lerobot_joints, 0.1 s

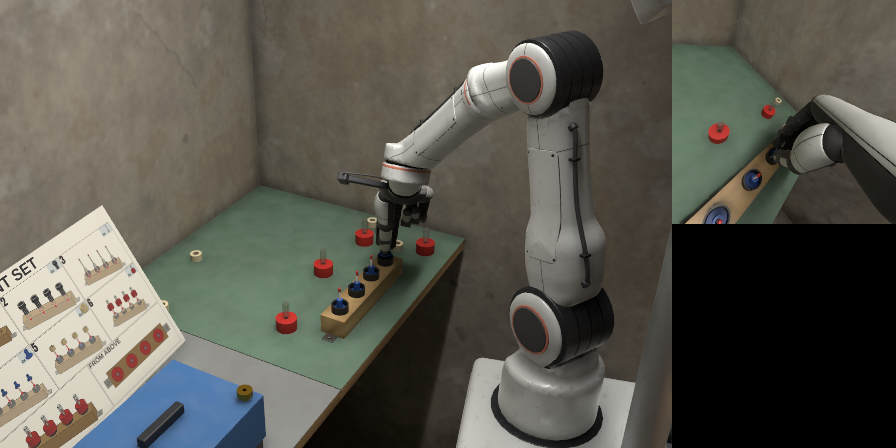R joints 44 6 129 -70 26 89, 408 -410 93, 10 -2 -100, 13 -99 4, 0, tips 22 56 177, 34 79 179, 9 74 178, -14 58 85, -30 58 78. Torso joints 568. Base. Camera 115 1012 959, 24 -84 -49, -96 -27 -1
{"j1.pos": 43.9, "j2.pos": 6.0, "j3.pos": 128.6, "j4.pos": -69.6, "j5.pos": 25.7, "j6.pos": 88.9, "grip.pos": 0, "thumb_x.pos": 21.9, "thumb_y.pos": 56.1, "thumb_z.pos": 176.9, "index_x.pos": 33.7, "index_y.pos": 79.0, "index_z.pos": 178.6, "middle_x.pos": 9.3, "middle_y.pos": 73.8, "middle_z.pos": 177.5, "ring_x.pos": -14.2, "ring_y.pos": 58.3, "ring_z.pos": 85.4, "little_x.pos": -30.5, "little_y.pos": 57.5, "little_z.pos": 77.7, "t1.pos": 568.4, "forward.pos": 0.0, "left.pos": 0.0, "turn_left.pos": 0.0}

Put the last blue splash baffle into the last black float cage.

{"j1.pos": 43.9, "j2.pos": 6.7, "j3.pos": 128.8, "j4.pos": -71.4, "j5.pos": 25.2, "j6.pos": 91.1, "grip.pos": 0, "thumb_x.pos": 23.4, "thumb_y.pos": 60.3, "thumb_z.pos": 175.8, "index_x.pos": 33.3, "index_y.pos": 73.8, "index_z.pos": 176.5, "middle_x.pos": 9.3, "middle_y.pos": 73.3, "middle_z.pos": 177.2, "ring_x.pos": -14.3, "ring_y.pos": 58.5, "ring_z.pos": 84.9, "little_x.pos": -30.2, "little_y.pos": 57.3, "little_z.pos": 77.9, "t1.pos": 568.4, "forward.pos": 0.2, "left.pos": 0.0, "turn_left.pos": 0.0}
